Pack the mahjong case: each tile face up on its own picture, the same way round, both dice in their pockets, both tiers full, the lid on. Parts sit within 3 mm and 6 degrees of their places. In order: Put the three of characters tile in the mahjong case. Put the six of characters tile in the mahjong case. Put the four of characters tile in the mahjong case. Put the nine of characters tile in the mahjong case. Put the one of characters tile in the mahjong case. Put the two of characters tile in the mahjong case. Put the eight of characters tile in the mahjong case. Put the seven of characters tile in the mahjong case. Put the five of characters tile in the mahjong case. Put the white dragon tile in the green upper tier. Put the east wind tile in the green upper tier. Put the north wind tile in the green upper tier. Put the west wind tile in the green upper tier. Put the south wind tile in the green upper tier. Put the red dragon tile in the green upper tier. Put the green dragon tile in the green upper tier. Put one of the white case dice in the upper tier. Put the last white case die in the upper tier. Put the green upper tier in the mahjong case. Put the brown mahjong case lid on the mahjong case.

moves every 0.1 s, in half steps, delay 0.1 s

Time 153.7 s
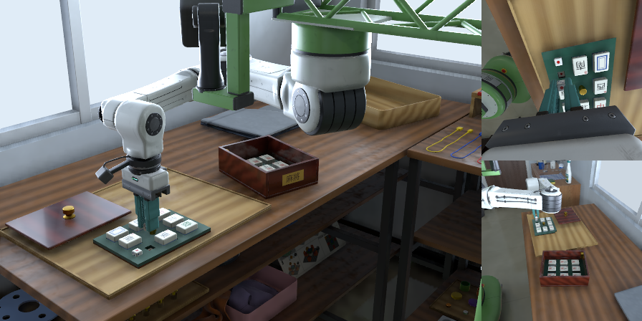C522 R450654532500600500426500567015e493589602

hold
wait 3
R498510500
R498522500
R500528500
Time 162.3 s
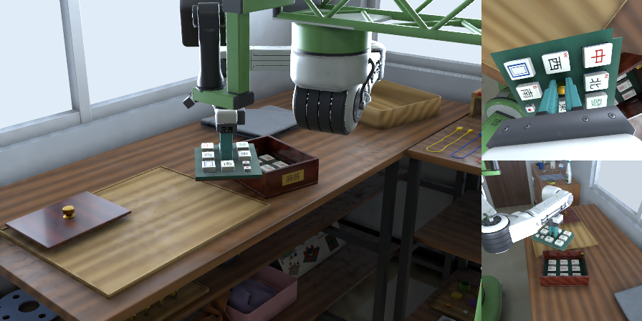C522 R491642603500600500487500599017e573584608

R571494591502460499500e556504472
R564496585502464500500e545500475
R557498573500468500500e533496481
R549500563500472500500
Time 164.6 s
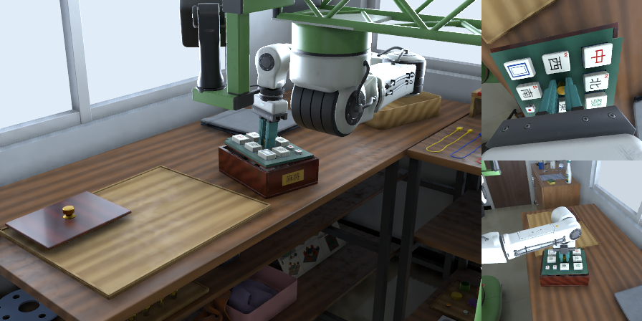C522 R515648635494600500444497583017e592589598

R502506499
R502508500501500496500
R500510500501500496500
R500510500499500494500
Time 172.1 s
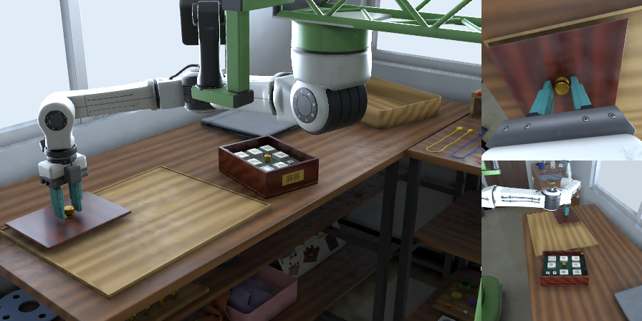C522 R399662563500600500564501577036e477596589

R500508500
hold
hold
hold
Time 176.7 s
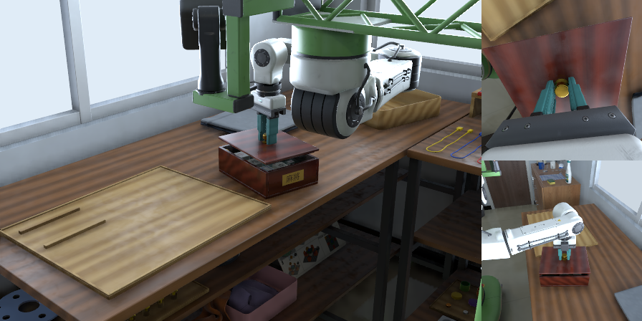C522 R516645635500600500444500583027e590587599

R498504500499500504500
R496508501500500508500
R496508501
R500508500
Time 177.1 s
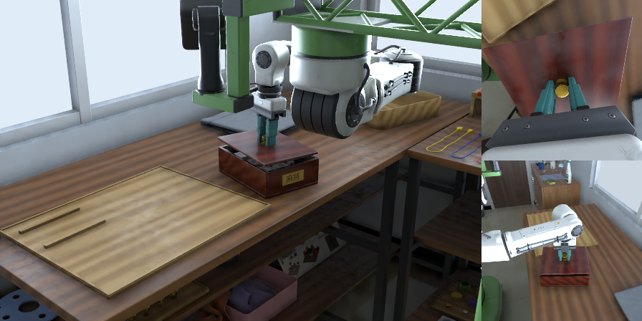C522 R515646636496600500444498583027e591589599

R504506499
R509504498
R509502496
R505504497500500498500
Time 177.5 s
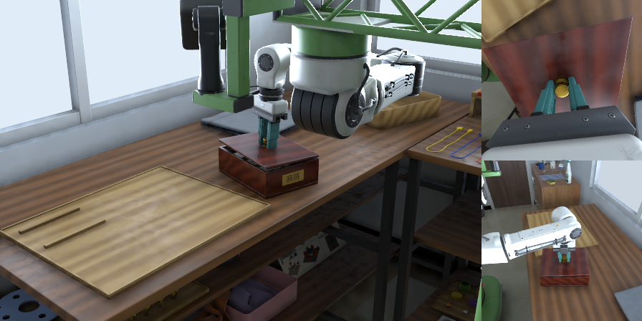C522 R516648635496600500444497583027e592590598

R502506500499500494500
R502508500500500492500
R500506500499500494500
R500506500
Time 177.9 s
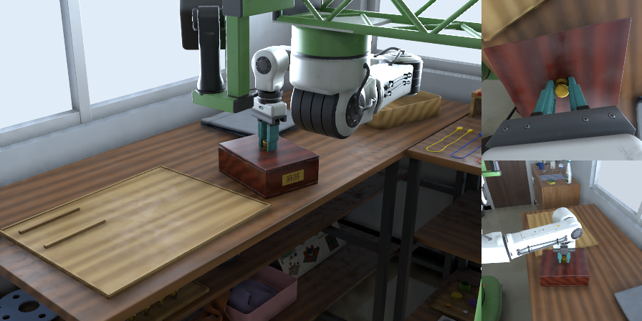C522 R516650635499600500443499582028e591590599

R498506500
R498504500
hold
hold
R500498500
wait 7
R500500500500500500510
R500500500500500500509
hold
hold
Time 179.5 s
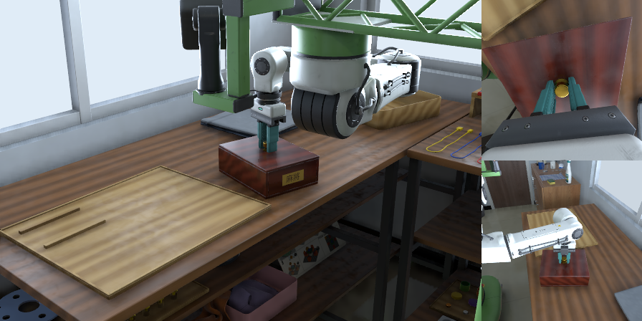C522 R516650635500600500443500582027e590590599

hold
hold
hold
hold
R500472500
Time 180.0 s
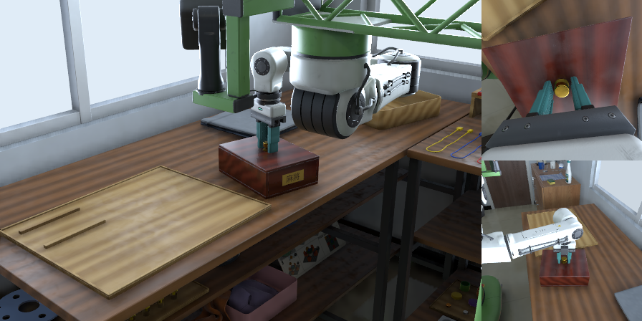C522 R516650635500600500443500582036e590590599

R499442498500500500540
R500408492500500500540
R503390480500500500540
R509390461500500500540
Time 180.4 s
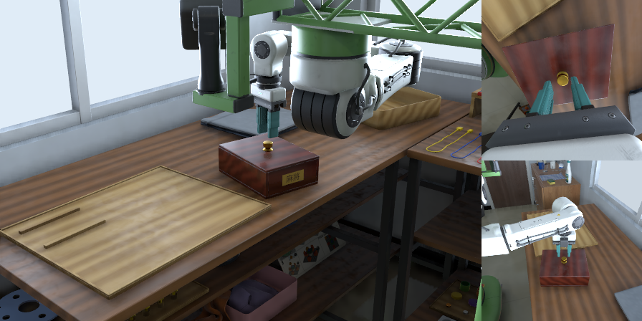C522 R516636634500600500444500583038e590584599

R513410445500500500540
R511440451500500500540
R506464464500500500534
R502484482
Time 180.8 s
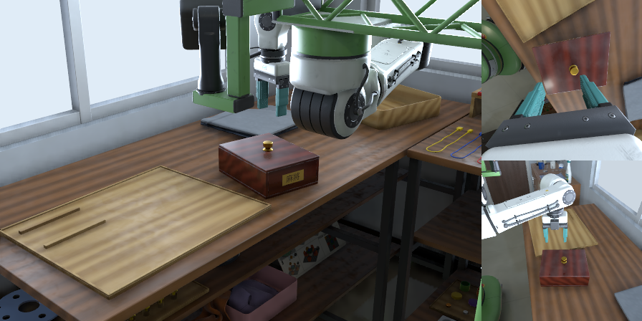C522 R518620625500600500443499582074e594573596

hold
hold
hold
hold
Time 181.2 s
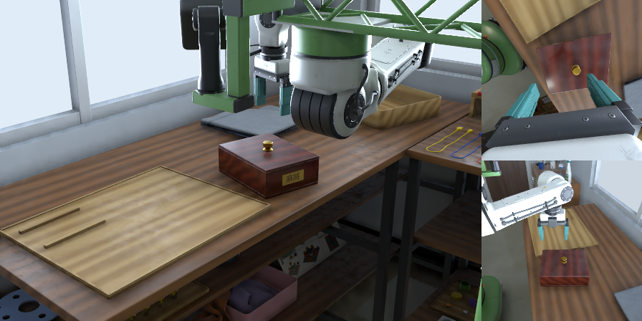C522 R518618623500600500443500582094e595572595

R500500498
hold
hold
hold
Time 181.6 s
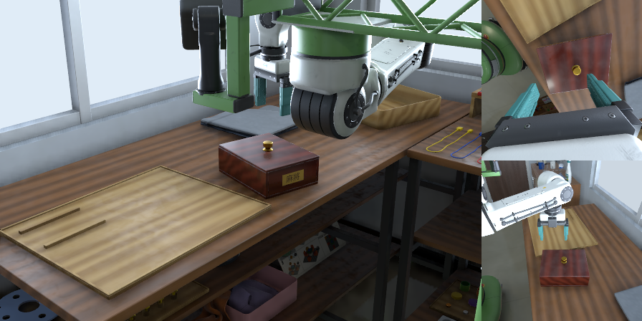C522 R518618623500600500443500582094e595572595

hold
hold
hold
hold
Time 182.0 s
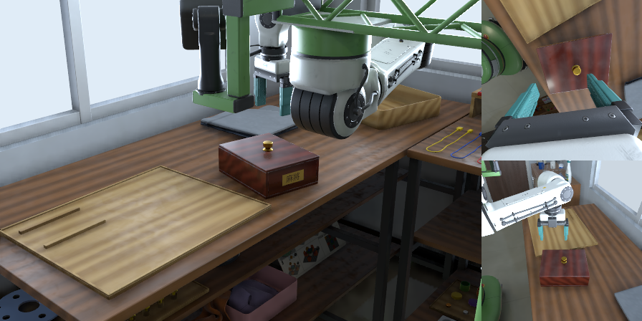C522 R518618623500600500443500582094e595572595

done
